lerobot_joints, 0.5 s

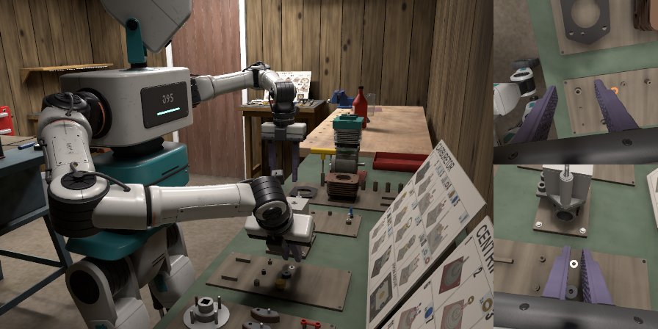R joints 68 43 -79 87 -72 61 -59, 502 -86 33, -2 65 -76, 100 2 0, 17. L joints 104 64 -105 124 -86 84 -29, 372 264 96, 0 0 -100, 100 3 0, 58. Torso joints 391. Base. Camera 732 -863 480, -38 88 -28, 92 39 -3
{"right_j1.pos": 67.6, "right_j2.pos": 43.3, "right_j3.pos": -78.5, "right_j4.pos": 86.7, "right_j5.pos": -71.9, "right_j6.pos": 60.6, "right_j7.pos": -59.5, "right_grip.pos": 14, "left_j1.pos": 104.4, "left_j2.pos": 63.8, "left_j3.pos": -105.5, "left_j4.pos": 123.9, "left_j5.pos": -86.2, "left_j6.pos": 84.3, "left_j7.pos": -29.3, "left_grip.pos": 45, "t1.pos": 390.7, "forward.pos": 0.0, "left.pos": 0.0, "turn_left.pos": 0.0}

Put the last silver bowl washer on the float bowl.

{"right_j1.pos": 66.7, "right_j2.pos": 43.0, "right_j3.pos": -78.8, "right_j4.pos": 86.1, "right_j5.pos": -72.3, "right_j6.pos": 59.8, "right_j7.pos": -60.2, "right_grip.pos": 14, "left_j1.pos": 104.4, "left_j2.pos": 63.7, "left_j3.pos": -105.5, "left_j4.pos": 123.8, "left_j5.pos": -86.2, "left_j6.pos": 84.3, "left_j7.pos": -29.3, "left_grip.pos": 45, "t1.pos": 390.7, "forward.pos": 0.0, "left.pos": 0.0, "turn_left.pos": 0.0}
